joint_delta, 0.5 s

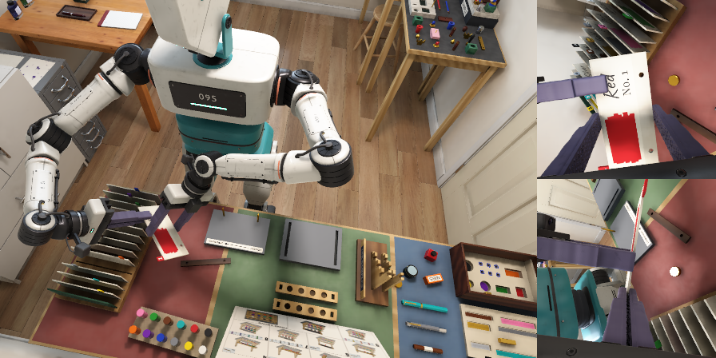R joints 66 39 -60 77 -60 104 0, 416 -135 192, -52 57 -64, 44 -47 -77, 2. L joints 106 20 -112 121 -126 48 -17, 435 -76 179, 43 -48 -76, -52 56 -64, 79. Torso joints 385. Base. Camera 743 226 1032, -53 -4 -85, -16 99 5

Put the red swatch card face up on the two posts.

R509497501484501512495518 L500501500500500499499490 B500500500
